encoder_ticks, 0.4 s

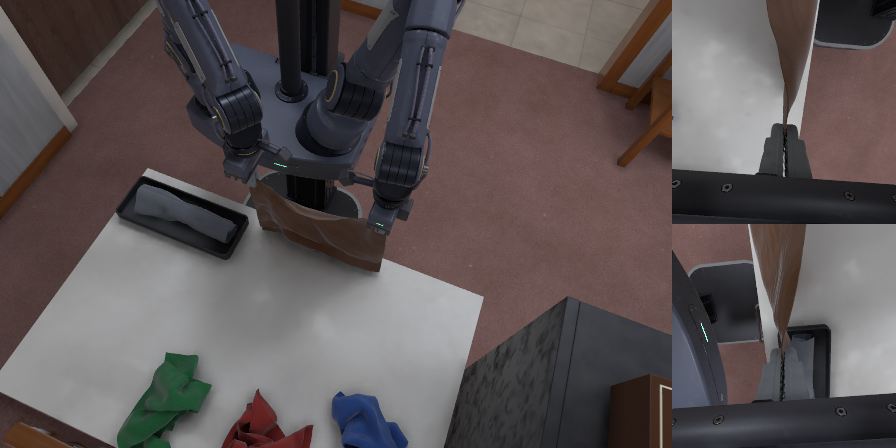R joints -57 34 -10 106 -9 56 -36, 316 63 1061, 0 0 -100, 100 -1 0, 2. L joints 21 0 0 119 -23 56 -100, 316 360 1061, 0 0 -100, -100 0 0, 2. Torso joints 589. Base. Camera 799 403 1940, -45 -13 -88, -36 93 5
1398,2434,1932,3249,1946,2686,1642,2,2290,2043,2049,3397,1792,2688,913,2,589,0,0,2048

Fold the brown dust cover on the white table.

1463,2510,1928,3200,1939,2644,1590,0,2282,2161,2050,3343,1772,2632,953,0,589,0,0,2048
